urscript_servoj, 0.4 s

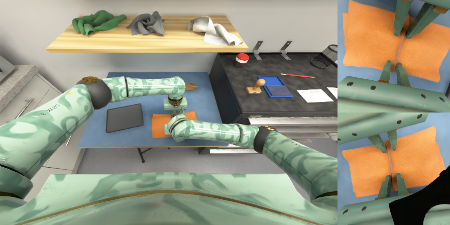R joints 45 21 -81 116 60 -117 120, 362 -35 837, 37 3 -93, 7 -100 0, 17. L joints 76 1 -100 68 106 -89 -81, 448 -32 835, -9 -1 -100, -6 100 0, 17. Torso joints 360. Base. Head 0 58. Camera 126 0 1382, 53 0 -85, 0 -100 0
servoj([0.7826, 0.3666, -1.4203, 2.0200, 1.0403, -2.0493, 2.0915]) # right
rq_move(217) # right
servoj([1.3308, 0.0223, -1.7406, 1.1927, 1.8547, -1.5601, -1.4082]) # left
rq_move(216) # left
set_torso([0.360])
set_base([0.000, 0.000, 0.0000])
set_head([-0.0010, 1.0126])

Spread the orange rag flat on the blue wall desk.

servoj([0.7816, 0.3671, -1.4226, 2.0142, 1.0330, -2.0391, 2.0856]) # right
rq_move(228) # right
servoj([1.3257, 0.0206, -1.7416, 1.1862, 1.8502, -1.5560, -1.4133]) # left
rq_move(228) # left
set_base([0.000, 0.000, 0.0001])
